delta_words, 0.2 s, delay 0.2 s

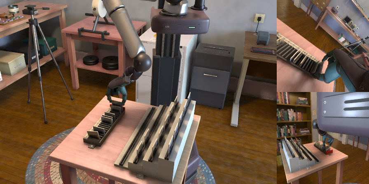R -88 647 1008, 0 100 0, -94 0 35, 29, tips 15 17 125, 15 76 125, 6 45 63, -10 43 56, -22 42 51. Base. Camera 720, 1 51 86, 100 -2 0

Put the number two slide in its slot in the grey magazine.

R down 12 close 15t501511499i501489498m500500500r500500500l500500500
